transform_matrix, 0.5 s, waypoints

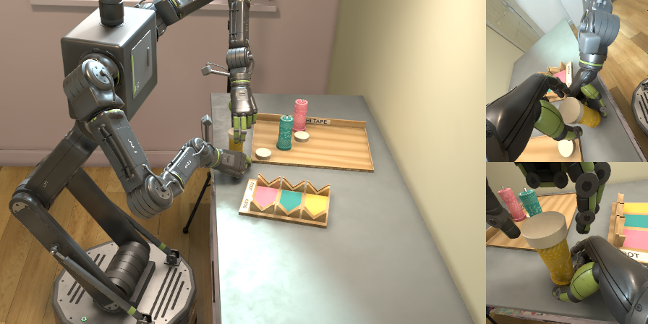R 365 90 13, -6 71 -70, 100 8 0, 43, tips 15 8 124, 15 88 125, 6 44 74, -10 40 65, -21 39 59. L 362 94 126, 0 -1 -100, -37 93 -1, 68, tips 16 -5 125, 24 -88 126, 6 -88 125, -10 -40 65, -22 -39 58. Base. Camera 646 -1458 1081, -14 82 -56, 98 20 5
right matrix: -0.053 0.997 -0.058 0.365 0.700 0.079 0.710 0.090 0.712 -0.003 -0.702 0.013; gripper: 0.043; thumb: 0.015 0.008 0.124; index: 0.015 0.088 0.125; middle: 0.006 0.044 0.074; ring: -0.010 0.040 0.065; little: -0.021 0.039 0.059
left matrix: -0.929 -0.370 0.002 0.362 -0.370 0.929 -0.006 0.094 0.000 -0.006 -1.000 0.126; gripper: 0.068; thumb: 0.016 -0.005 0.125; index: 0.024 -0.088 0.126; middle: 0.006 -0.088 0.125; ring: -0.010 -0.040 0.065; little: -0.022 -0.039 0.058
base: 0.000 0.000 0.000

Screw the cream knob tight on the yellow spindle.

right matrix: -0.053 0.997 -0.059 0.365 0.699 0.079 0.710 0.066 0.713 -0.004 -0.701 0.041; gripper: 0.045; thumb: 0.015 0.005 0.124; middle: 0.006 0.044 0.075; ring: -0.010 0.040 0.066
left matrix: -0.672 -0.740 0.005 0.362 -0.740 0.672 -0.001 0.093 -0.003 -0.004 -1.000 0.126; gripper: 0.067; thumb: 0.016 -0.006 0.125; middle: 0.006 -0.089 0.125; ring: -0.010 -0.040 0.066; little: -0.021 -0.039 0.059
